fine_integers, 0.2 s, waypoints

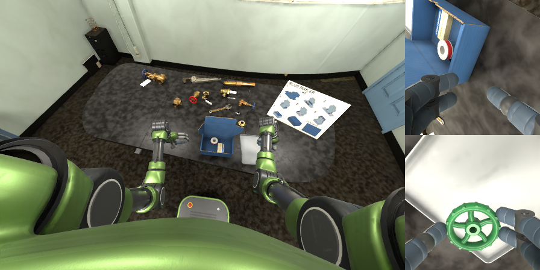R 555 -368 846, 7 -5 -100, 57 82 0, 51, tips 0 -35 145, 12 32 147, -12 34 146. L 512 180 877, 25 -68 -69, -24 65 -72, 30, tips 0 24 146, 12 -23 147, -12 -24 147. Base. Camera 100 8 1695, 50 6 -87, 13 -99 0
55549,-36836,84575,9195,29170,-405,5124,0,-3500,14503,1152,3241,14679,-1151,3427,14642,51229,18000,87694,-4801,27279,-11583,3021,0,2403,14575,1151,-2298,14680,-1151,-2357,14721,0,0,0

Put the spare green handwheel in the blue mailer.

54514,-32400,86072,4676,30199,-208,3666,0,-2474,14336,1151,2297,14537,-1152,2534,14508,51257,18005,87681,-4801,27271,-11595,3018,0,2398,14579,1151,-2286,14685,-1152,-2403,14724,2,-5,-1
